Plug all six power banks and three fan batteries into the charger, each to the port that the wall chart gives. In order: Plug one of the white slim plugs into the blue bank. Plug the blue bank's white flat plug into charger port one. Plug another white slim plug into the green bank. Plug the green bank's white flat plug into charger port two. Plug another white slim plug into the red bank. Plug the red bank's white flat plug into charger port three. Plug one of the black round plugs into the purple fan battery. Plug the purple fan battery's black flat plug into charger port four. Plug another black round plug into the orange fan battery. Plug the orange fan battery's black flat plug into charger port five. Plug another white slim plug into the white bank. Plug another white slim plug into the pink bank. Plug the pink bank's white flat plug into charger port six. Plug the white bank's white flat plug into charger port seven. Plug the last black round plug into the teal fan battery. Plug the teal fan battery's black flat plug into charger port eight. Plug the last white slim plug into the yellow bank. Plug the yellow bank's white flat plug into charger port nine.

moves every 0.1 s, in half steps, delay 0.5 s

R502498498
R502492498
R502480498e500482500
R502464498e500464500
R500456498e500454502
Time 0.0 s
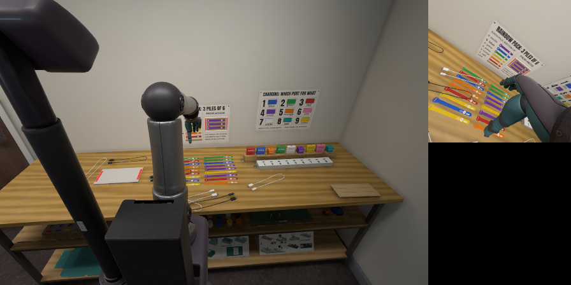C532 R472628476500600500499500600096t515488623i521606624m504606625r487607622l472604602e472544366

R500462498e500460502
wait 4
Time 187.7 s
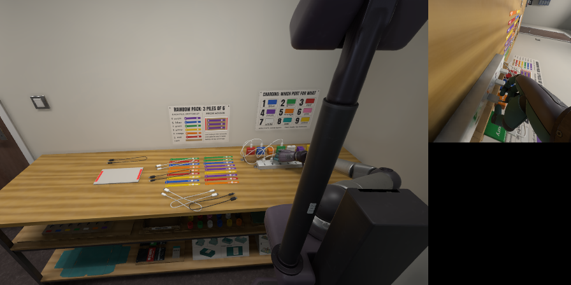C532 R609692516493550586400500492011t517528607i518566608m507543573r490541562l479540558e671636397

R460432426476474497500
R443422413467464491500
R430418409461456488500r500500501
R420418410458450484500
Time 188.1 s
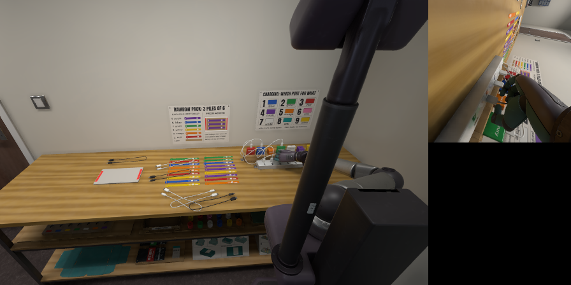C532 R609691513493550586400500492011t518529607i518565608m507543574r490541565l478540559e672635396

R412418413456448480500
R407420415455446477500
R403420418457444474500
R399426418459444470500
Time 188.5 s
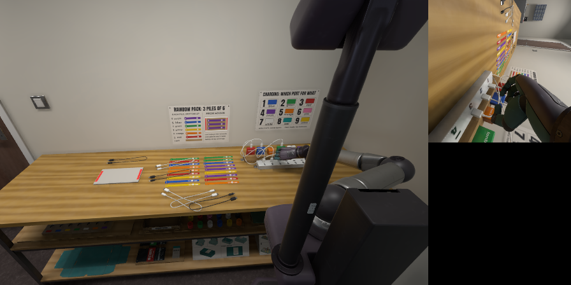C532 R603681502483561577403501477011t518529607i518565608m506543574r490540565l478540559e673620395

R393432421460444468500
R385442421464444466500
R378454426468444463500
R370468429472444463500
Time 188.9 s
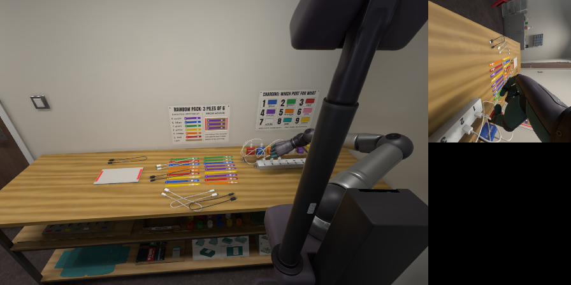C532 R588670487471579554413502451011t518529607i518565608m506543574r490540566l478540559e666599401

R366480434476446462500
R362488434480446464500
R361492436484448463500
R359496436488448461500
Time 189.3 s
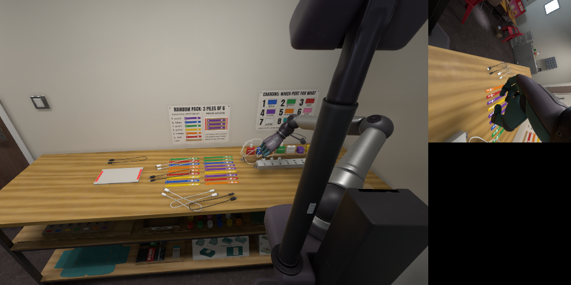C532 R572660474474593527432503426011t518529607i518565608m506543574r490540566l478540559e651586412

R359500436490446461500
R360510434494446458500
R364526434495444456500
R379552434497446454500
